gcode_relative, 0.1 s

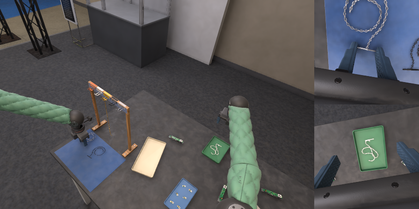R 1136 -211 197, 26 0 -97, 0 -100 0, 106. L 632 448 14, 0 0 -100, -11 -99 0, 34. Camera 328 -248 962, 62 40 -68, 59 -80 7

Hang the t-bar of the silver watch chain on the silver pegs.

T2 G91 G1 X0.0 Y0.3 Z12.0 A0.0 B0.0 C0.0 S27.7
